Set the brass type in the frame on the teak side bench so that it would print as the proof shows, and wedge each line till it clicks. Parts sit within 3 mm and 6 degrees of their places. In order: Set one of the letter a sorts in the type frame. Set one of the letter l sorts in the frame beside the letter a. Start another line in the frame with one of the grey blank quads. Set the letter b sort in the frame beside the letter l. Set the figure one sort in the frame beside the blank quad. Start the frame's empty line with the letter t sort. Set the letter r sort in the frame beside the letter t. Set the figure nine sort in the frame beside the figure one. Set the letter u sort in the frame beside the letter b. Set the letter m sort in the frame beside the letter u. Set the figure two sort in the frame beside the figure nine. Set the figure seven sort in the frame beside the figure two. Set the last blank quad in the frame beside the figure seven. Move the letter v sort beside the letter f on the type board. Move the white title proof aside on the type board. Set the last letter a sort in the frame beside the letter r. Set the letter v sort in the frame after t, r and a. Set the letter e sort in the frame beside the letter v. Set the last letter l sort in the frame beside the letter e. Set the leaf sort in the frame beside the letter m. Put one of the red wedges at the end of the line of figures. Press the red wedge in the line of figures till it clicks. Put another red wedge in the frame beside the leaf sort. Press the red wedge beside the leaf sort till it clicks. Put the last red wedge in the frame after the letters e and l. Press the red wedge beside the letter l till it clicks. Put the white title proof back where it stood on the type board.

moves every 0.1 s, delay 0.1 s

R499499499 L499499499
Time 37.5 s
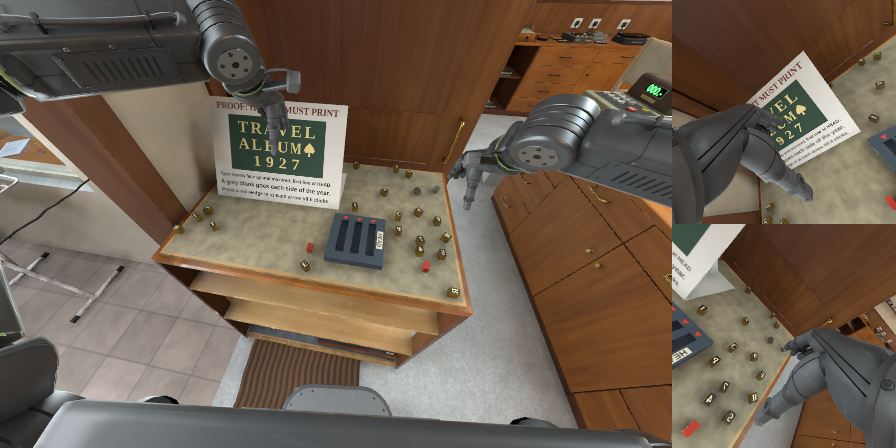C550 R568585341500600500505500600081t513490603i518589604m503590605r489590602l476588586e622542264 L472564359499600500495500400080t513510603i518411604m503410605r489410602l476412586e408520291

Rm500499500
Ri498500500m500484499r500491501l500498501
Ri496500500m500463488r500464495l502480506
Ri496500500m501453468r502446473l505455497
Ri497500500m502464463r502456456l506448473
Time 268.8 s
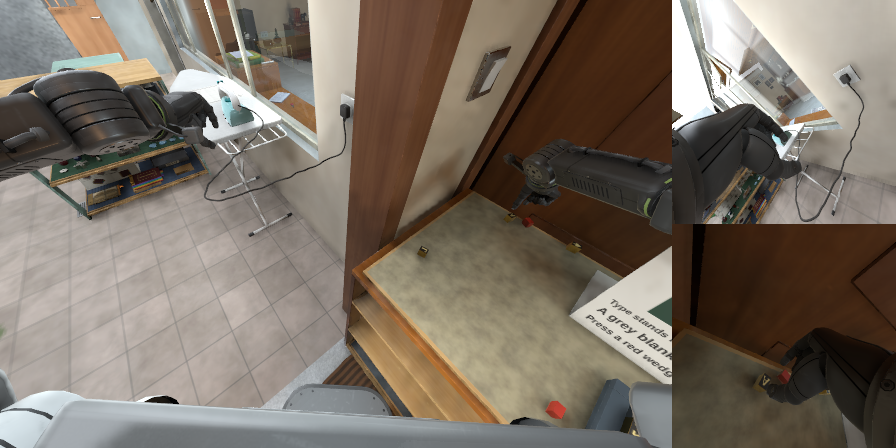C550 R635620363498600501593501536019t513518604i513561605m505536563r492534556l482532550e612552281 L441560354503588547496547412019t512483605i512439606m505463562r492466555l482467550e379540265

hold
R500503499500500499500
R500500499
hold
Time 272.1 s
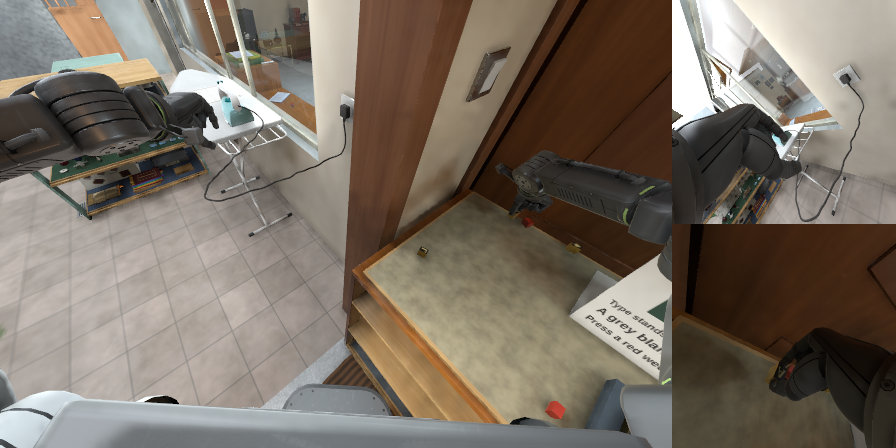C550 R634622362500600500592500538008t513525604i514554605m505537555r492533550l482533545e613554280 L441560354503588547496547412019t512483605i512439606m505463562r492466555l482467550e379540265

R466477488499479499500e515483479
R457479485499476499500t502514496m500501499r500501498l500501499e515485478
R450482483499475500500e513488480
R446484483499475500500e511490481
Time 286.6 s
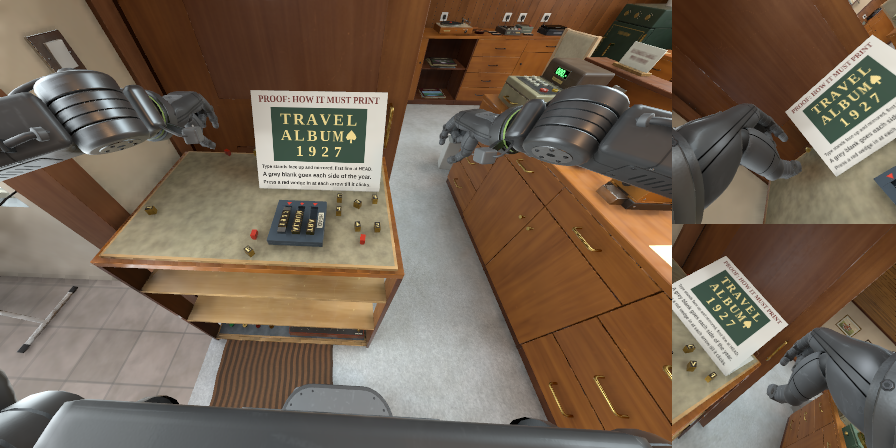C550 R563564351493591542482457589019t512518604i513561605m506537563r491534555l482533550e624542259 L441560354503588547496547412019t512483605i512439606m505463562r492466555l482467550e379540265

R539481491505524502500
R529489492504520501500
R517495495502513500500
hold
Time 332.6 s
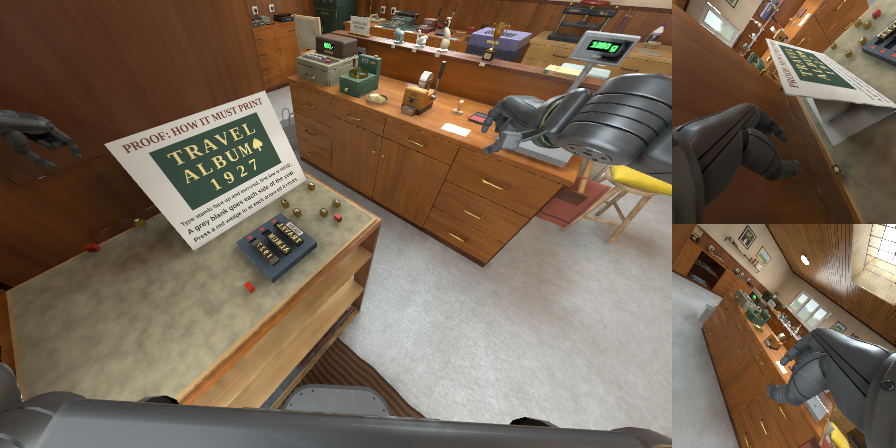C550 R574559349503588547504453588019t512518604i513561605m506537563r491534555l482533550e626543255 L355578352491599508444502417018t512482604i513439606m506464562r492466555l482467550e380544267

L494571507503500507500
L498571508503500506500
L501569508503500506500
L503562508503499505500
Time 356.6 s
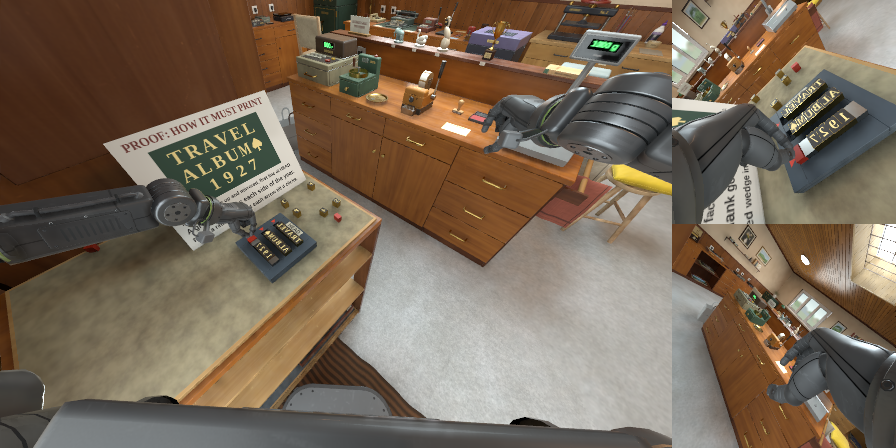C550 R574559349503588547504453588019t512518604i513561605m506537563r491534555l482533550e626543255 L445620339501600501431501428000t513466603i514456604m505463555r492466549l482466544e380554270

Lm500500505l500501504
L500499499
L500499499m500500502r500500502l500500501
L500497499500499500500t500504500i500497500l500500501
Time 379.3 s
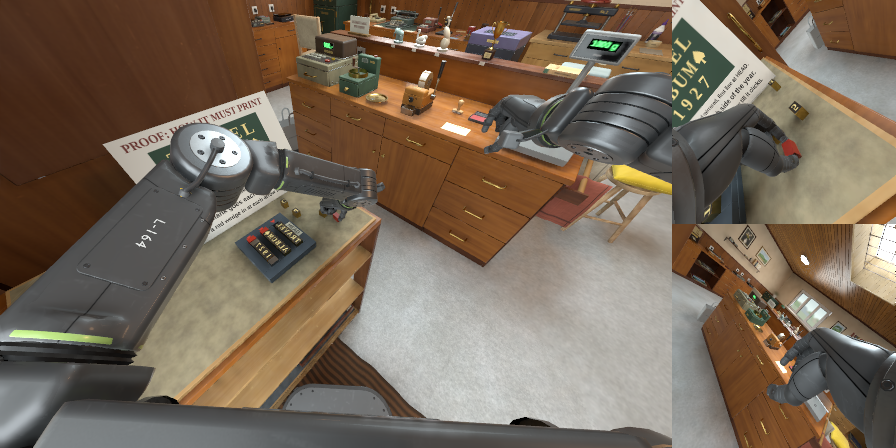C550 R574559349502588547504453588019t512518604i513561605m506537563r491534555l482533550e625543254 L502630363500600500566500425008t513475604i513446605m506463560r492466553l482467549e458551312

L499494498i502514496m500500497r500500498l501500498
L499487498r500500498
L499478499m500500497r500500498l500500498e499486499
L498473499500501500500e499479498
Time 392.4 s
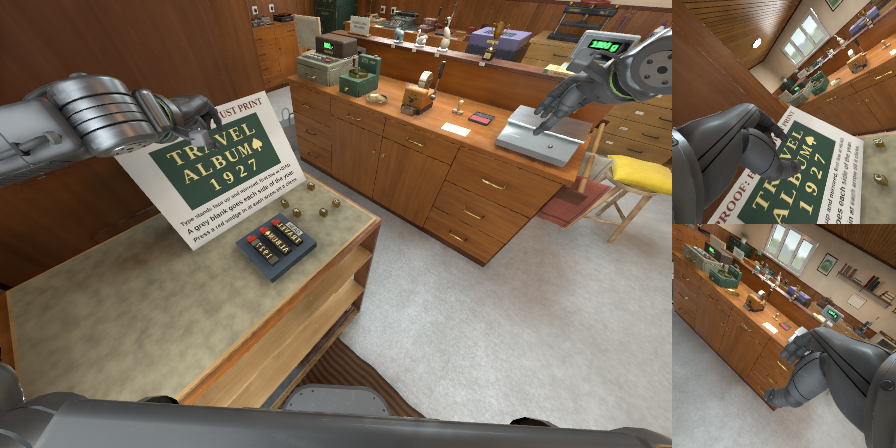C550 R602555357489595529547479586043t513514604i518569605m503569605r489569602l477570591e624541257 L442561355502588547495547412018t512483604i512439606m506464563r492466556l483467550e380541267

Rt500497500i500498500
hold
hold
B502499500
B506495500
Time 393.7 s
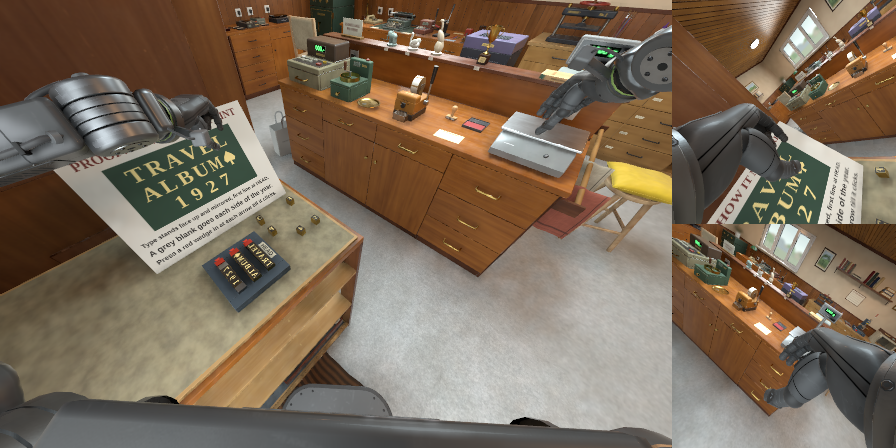C550 R603555358490595528548480585044t513511604i517568605m504568605r489569602l477570591e627541261 L442561355503588547495547412018t512483604i512439606m506464563r492466556l483467550e382541270

B555456500
B556454501
B555454501
B554455500
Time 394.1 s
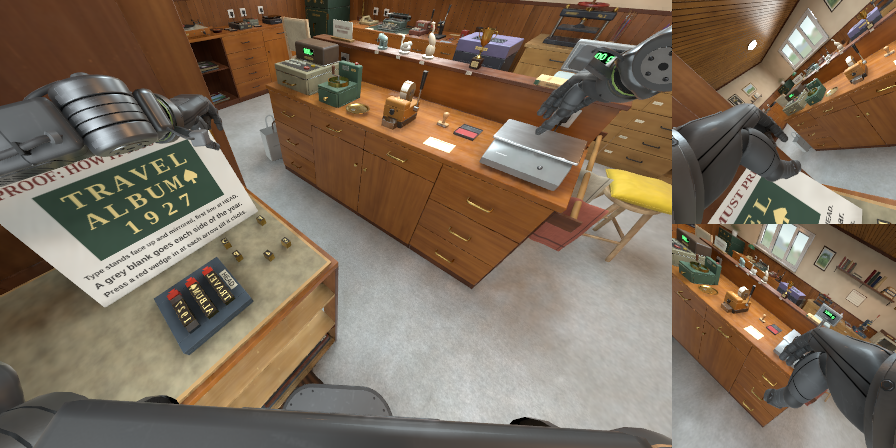C550 R603555358490595528548480585044t513511604i517568605m504568605r489569602l477570591e627541260 L442562355502588547495547412018t512483604i512439606m506464563r492466556l483467550e382541269

B553457500
B550459500
B546462501
B541466500
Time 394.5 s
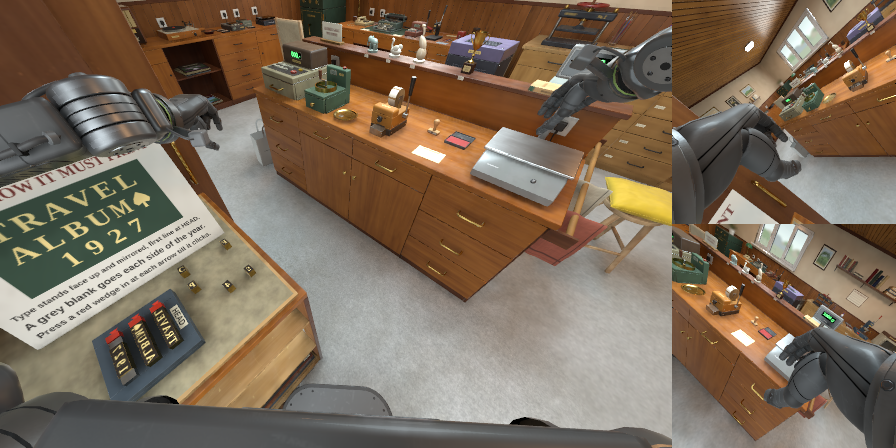C550 R603555358490595528548480585044t513511604i517568605m504568605r489569602l477570591e626541260 L442561355502588547495547412018t512483604i512439606m506464563r492466556l483467550e381541268

B536471500
B530476500
B523481501
B516487500
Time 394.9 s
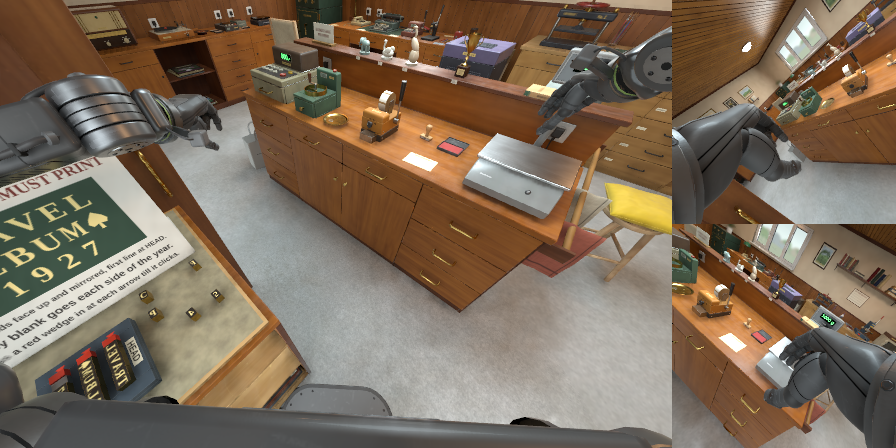C550 R603555357490595528548480585044t513511604i517568605m504568605r489569602l477570591e625541258 L442561354502588547495547412018t512483604i512439606m506464563r492466556l483467550e380541266

B509493500
B503498501
B500500506
B499500512
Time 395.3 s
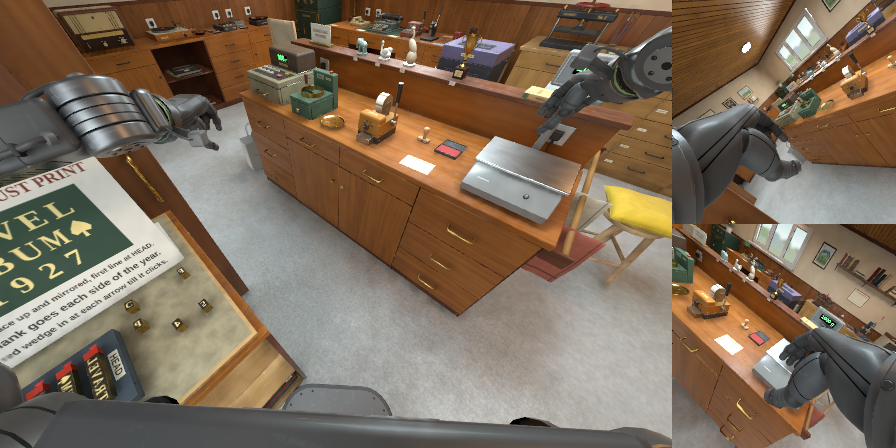C550 R603555357490595528548480585044t513511604i517568605m504568605r489569602l477570591e624541257 L442561354502588547495547412018t512483604i512439606m506464563r492466556l483467550e379541265

B499500519
B500500525
B500500531
B500500537
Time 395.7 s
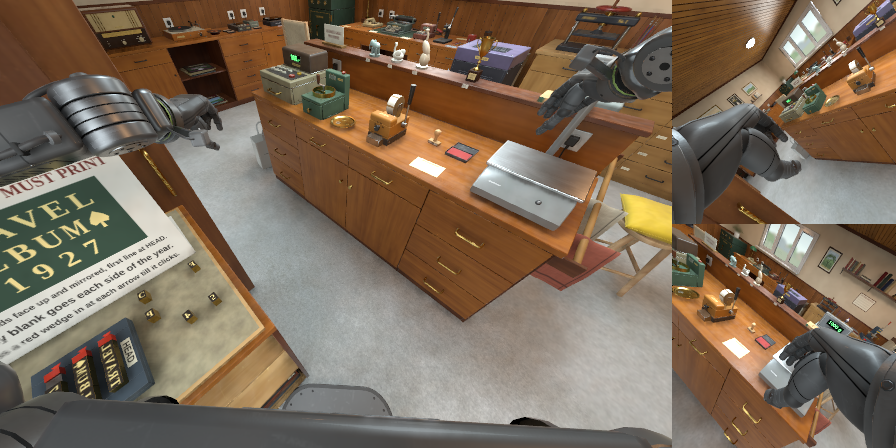C550 R603555358490595528548480585044t513511604i517568605m504568605r489569602l477570591e624541259 L442561355502588547495547412018t512483604i512439606m506464563r492466556l483467550e379541265

B500500543
B500500548
B500500553
B500500559
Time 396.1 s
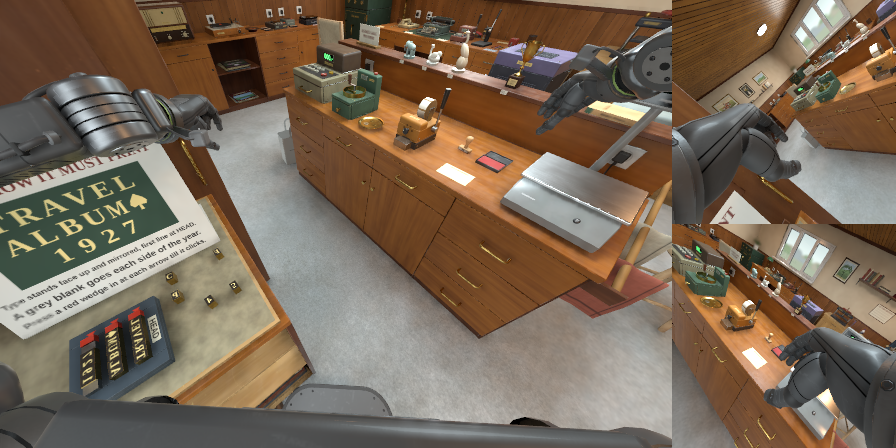C550 R603555358490595528548480585044t513511604i517568605m504568605r489569602l477570591e623541260 L442561355502588547495547412018t512483604i512439606m506464563r492466556l483467550e379541264

B500500564
B500500568
B500500571
B500500575
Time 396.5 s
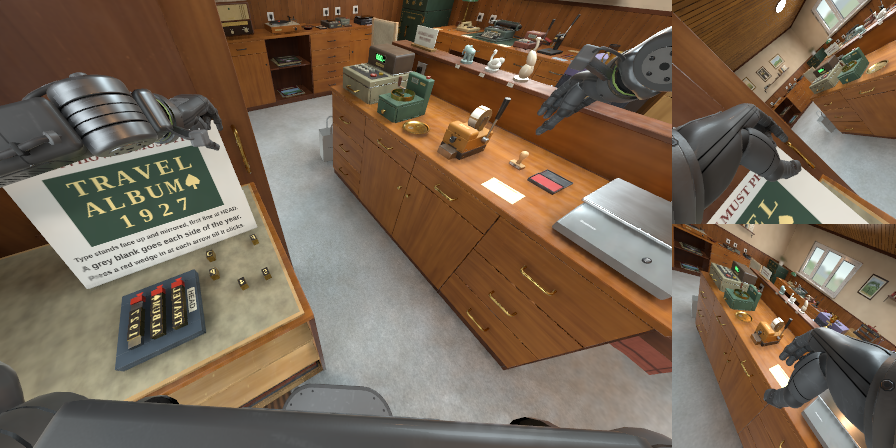C550 R603555358490595528548480585044t513511604i517568605m504568605r489569602l477570591e623541261 L442561355502588547495547412018t512483604i512439606m506464563r492466556l483467550e378541263

B500500578
B500500581
B500500584
B500500586
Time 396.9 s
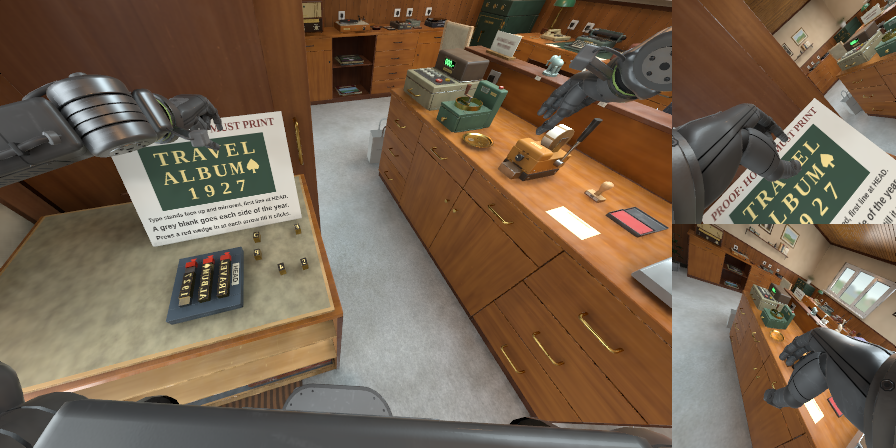C550 R603555358490595528548480585044t513511604i517568605m504568605r489569602l477570591e623541262 L442561355502588547495547412018t512483604i512439606m506464563r492466556l483467550e378541263

B500500587
B500500587
B500500587
B500500588
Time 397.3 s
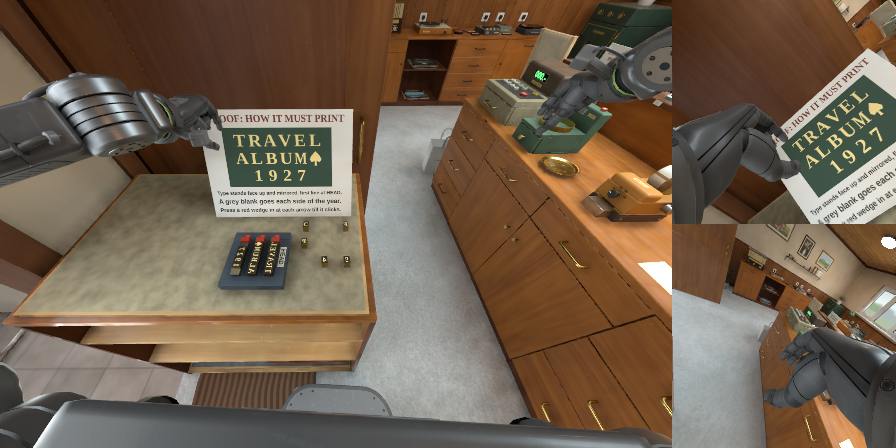C550 R603555358490595528548480585044t513511604i517568605m504568605r489569602l477570591e623541262 L442561355503588547495547412018t512483604i512439606m506464563r492466556l483467550e378541263

B500500587
B500500586
B500500585
B500500583
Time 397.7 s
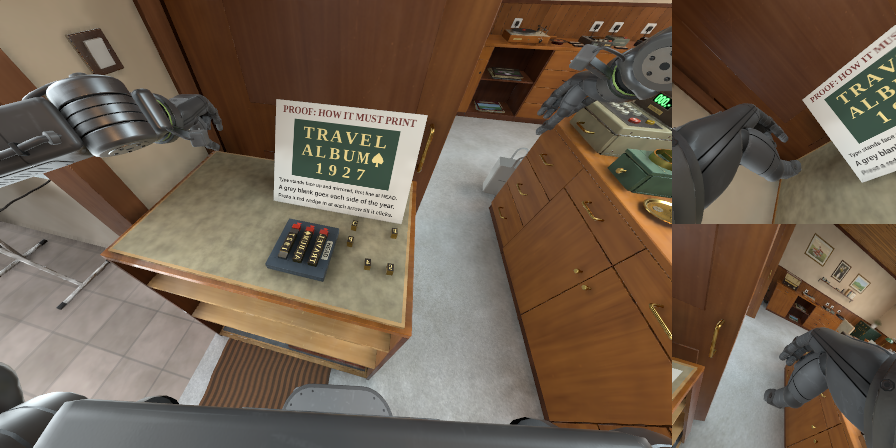C550 R603555358490595528548480585044t513511604i517568605m504568605r489569602l477570591e623541261 L442561355503588547495547412018t512483604i512439606m506464563r492466556l483467550e378541263

B500500580
B500500577
B500500574
B500500570
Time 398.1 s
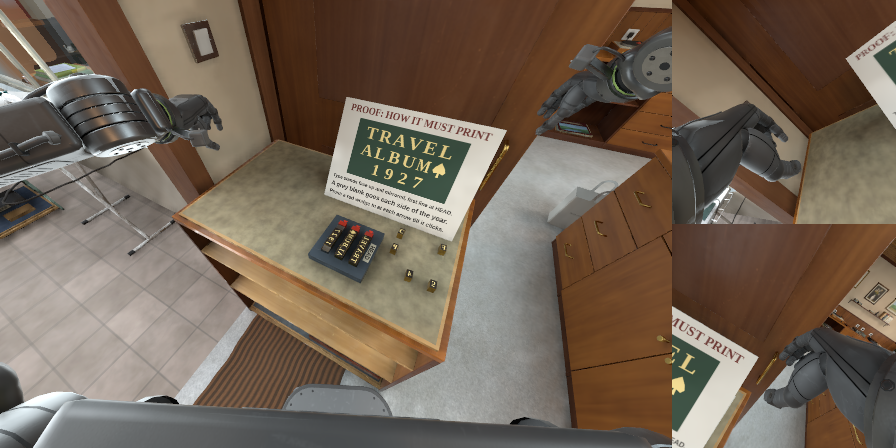C550 R603555358490595528548480585044t513511604i517568605m504568605r489569602l477570591e623541261 L442561355503588547495547412018t512483604i512439606m506464563r492466556l483467550e378541263

B500500566
B500500561
B500500557
B500500552
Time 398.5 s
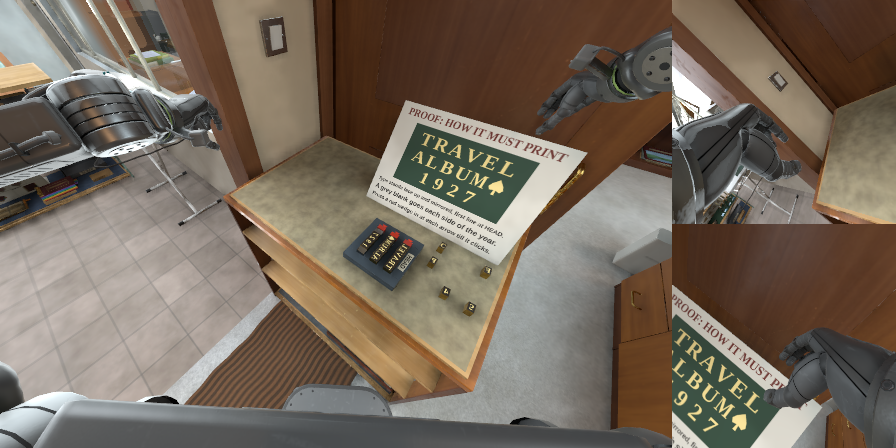C550 R603555358490595528548480585044t513511604i517568605m504568605r489569602l477570591e624541260 L442561355503588547495547412018t512483604i512439606m506464563r492466556l483467550e379541264

B500500546
B500500540
B500500535
B500500529
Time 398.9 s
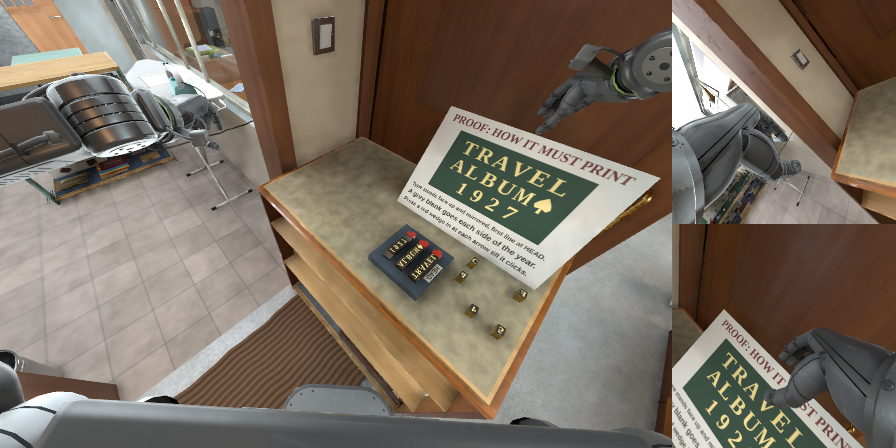C550 R603555358490595528548480585044t513511604i517568605m504568605r489569602l477570591e624541259 L442561355503588547495547412018t512483604i512439606m506464563r492466556l483467550e379541265

B500500522
B500500515
B500500509
hold
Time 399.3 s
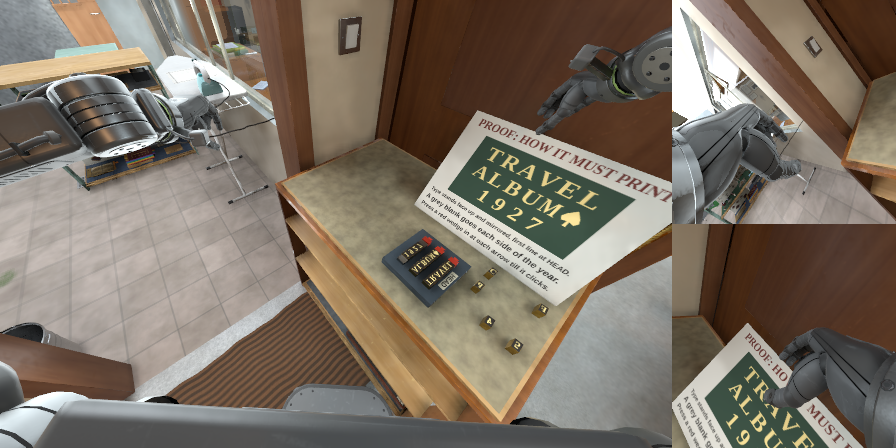C550 R603555358490595528548480585044t513511604i517568605m504568605r489569602l477570591e624541258 L442561355503588547495547412018t512483604i512439606m506464563r492466556l483467550e380541266

hold
hold
hold
R510496501497505504500
R521494503494511508500
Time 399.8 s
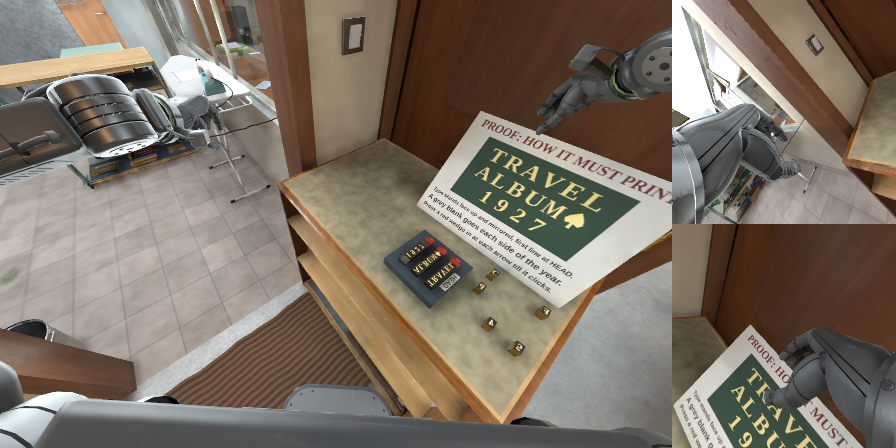C550 R603555358490595528548480585044t513511604i517568605m504568605r489569602l477570591e624541258 L442561355502588547495547412018t512483604i512439606m506464563r492466556l483467550e380541267

R532496504491515511500
R538500505490516512500
R542504505491517513500e493494512
R544506505491517514500e491490513
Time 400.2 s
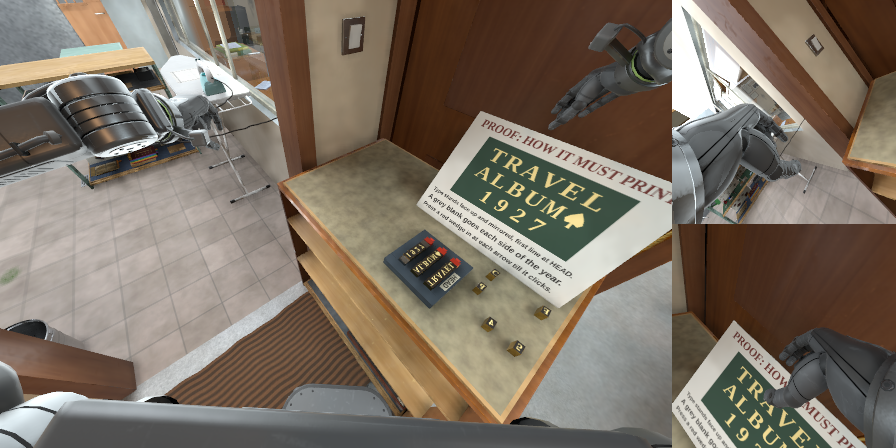C550 R613554359482596521562494578044t513511604i517568605m504568605r489569602l477570591e622539262 L442561355502588547495547412018t512483604i512439606m506464563r492466556l483467550e380541267

R544507506492517514500e489487515
R543508506493516514500e488488518
R537510506494514512500e488492518
R529512505495512510500
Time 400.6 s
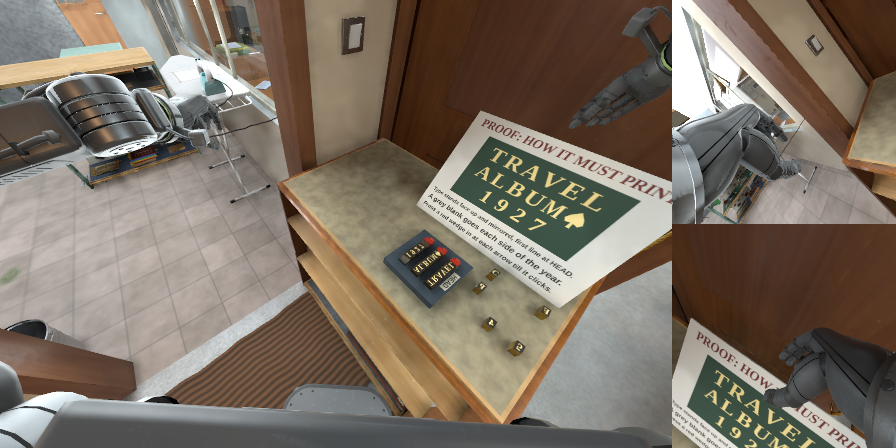C550 R627557361470594516575513565044t513511604i517568605m504568605r489569602l477570591e619535266 L442561355502588547495547412018t512483604i512439606m506464563r492466556l483467550e380541267

R517510503497508506500
hold
hold
hold
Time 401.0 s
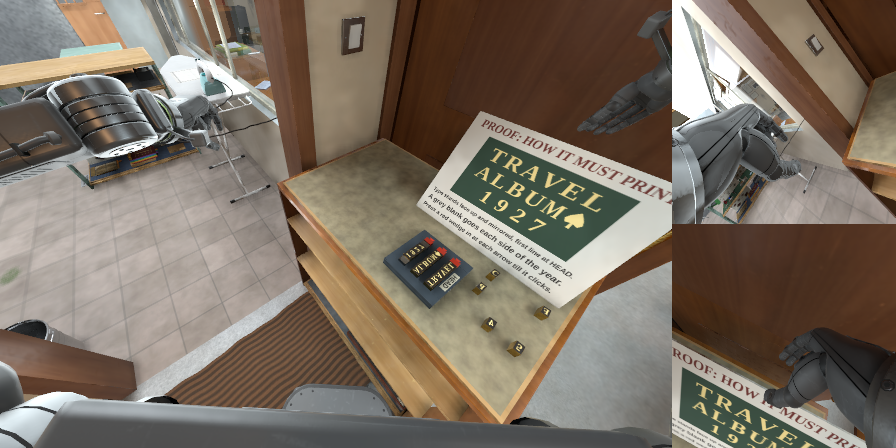C550 R632560363464592516579521558044t513511604i517568605m504568605r489569602l477570591e617535269 L442561355502588547495547412018t512483604i512439606m506464563r492466556l483467550e379541266

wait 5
R499499499
hold
hold
R495511494502494500500t500503500i500499500r500498500l500498500
R490523489504490499500t500512499i500494500m500497500r500495500l500495500
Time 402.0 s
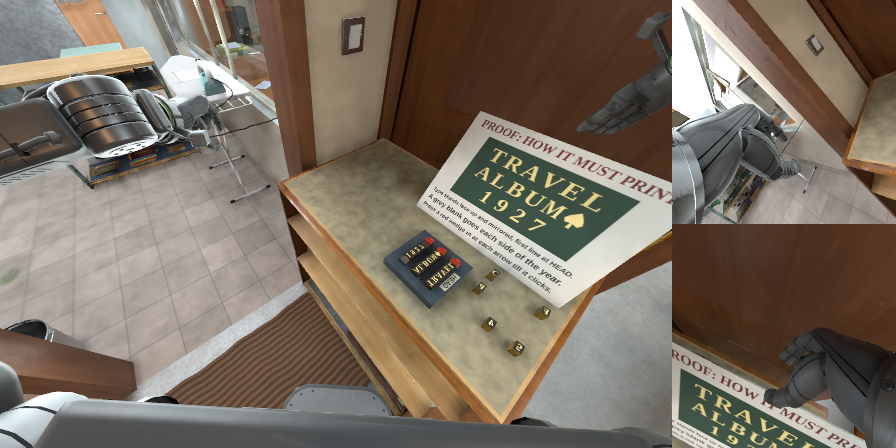C550 R632560363464592516579520558044t513511604i517568605m504568605r489569602l477570591e618536269 L442561355502588547495547412018t512483604i512439606m506464563r492466556l483467550e380541267

R487530486504490499500t500505500i500495500m500495500
R487528487t500504500i500495500r500495500l500494500
R488523490t500501500i500496500m500495500r500495500
R490517493t500502500i500498500m500499500
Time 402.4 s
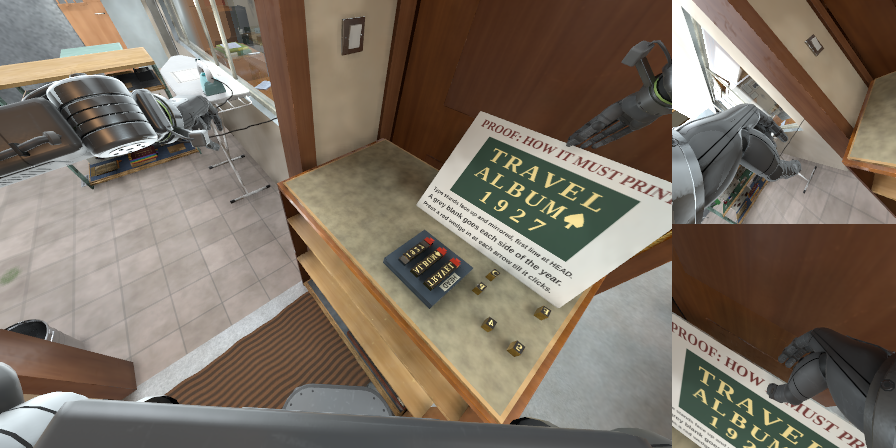C550 R628569359464592516573517566032t513518604i517562605m504563605r489563602l477563591e623541262 L442561355502588547495547412018t512483604i512439606m506464563r492466556l483467550e379541267

R494510495t501516496i500492498m500496499
Rt500501500i500499500m500499500
Rt501512497i500493499m500495499
Rt499495502i500501501m500499501r500498500l500497500
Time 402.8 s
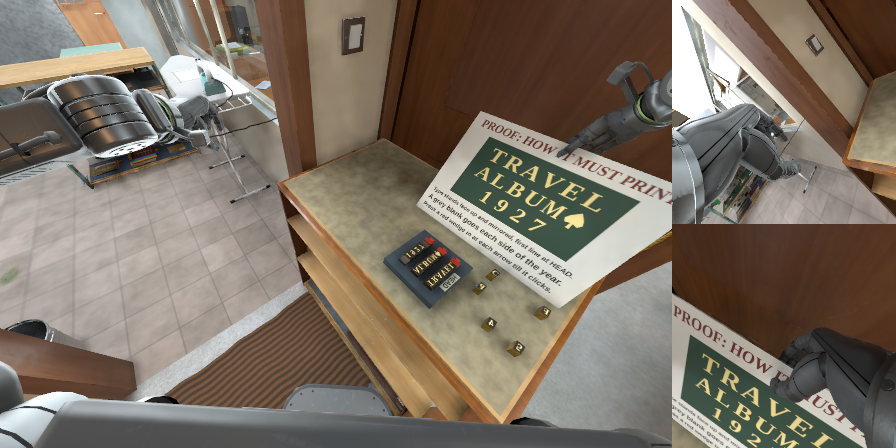C550 R627573358464592516573517566021t513526603i517557605m504560605r489560602l477562591e624543260 L442561355502588547495547412018t512483604i512439606m506464563r492466556l483467550e380541267

Rt499499502i500497501m500496501r500495500l500495500
R499499499t499498502i500498501m500496501l500495500
Rt500502500i500496500m500495500r500495500l500495500
Rt500505500i500494500m500494500r500495500l500495500
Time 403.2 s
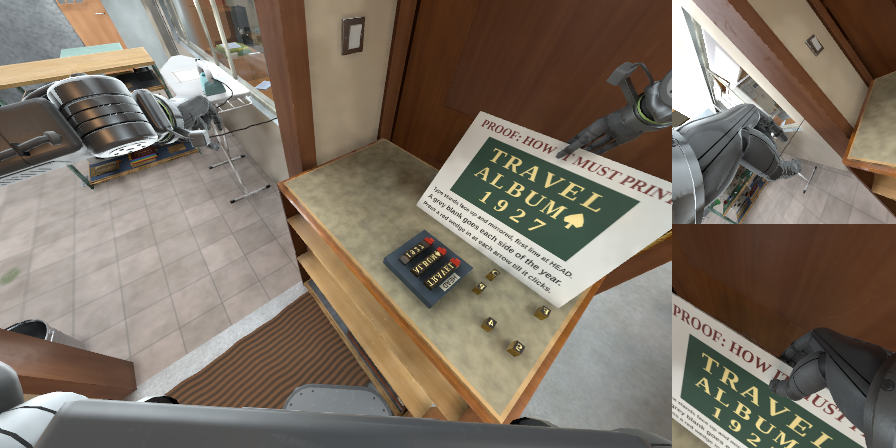C550 R627573358464592516573517566017t512525605i517554606m504556606r489555602l477557591e624543260 L442561355502588547495547412018t512483604i512439606m506464563r492466556l483467550e380541267

Rt500505500i500495500m500494500r500495500l500496500
Ri500495500m500494500r500495500l500496500
Rt500505500i500494500m500494500r500495500l500496500
Rt500505500i500494500m500494500r500495500l500496500
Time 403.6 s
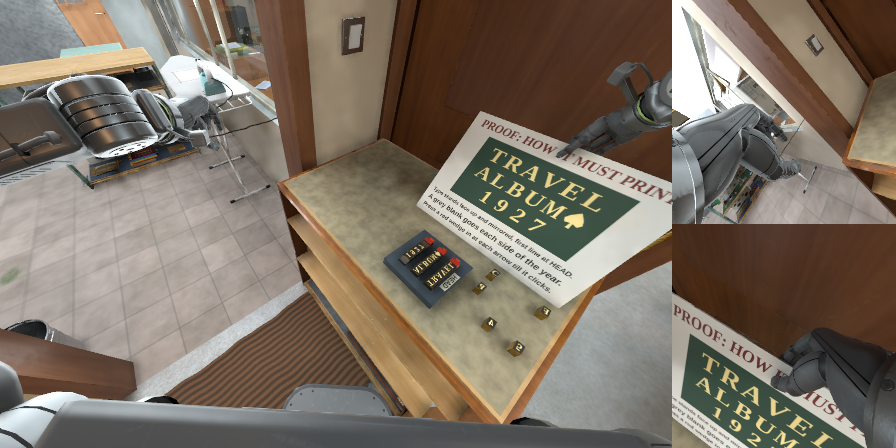C550 R627573358464592516573517566006t513530605i517548606m504549606r489549602l477552591e624543260 L442561355502588547495547412018t512483604i512439606m506464563r492466556l483467550e380541267

Rt500505500i500498500m500494500r500495500l500496500
R498499498t500502499i500496498m500499499r500494500l500494500
R494496495t502518492i499487495m500496497r500494500l500492500
R489492491t504532481i498479490m500492494
